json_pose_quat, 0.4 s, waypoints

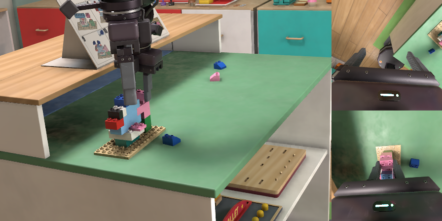R 578 -109 105, 7 -13 -99, -96 27 -10, 31. L 492 283 246, 0 0 -100, 26 -97 0, 110. Base. Camera 241 1167 519, 20 -92 -33, -98 -18 -8
{"right": {"position": [0.578, -0.109, 0.105], "rotation": [0.009, 0.600, -0.797, 0.072], "gripper": 0.031}, "left": {"position": [0.492, 0.283, 0.246], "rotation": [0.002, 0.992, 0.130, 0.002], "gripper": 0.110}, "base": [0.000, 0.000, 0.000]}

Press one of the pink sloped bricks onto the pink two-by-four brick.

{"right": {"position": [0.580, -0.113, 0.104], "rotation": [0.010, 0.604, -0.794, 0.061], "gripper": 0.001}}
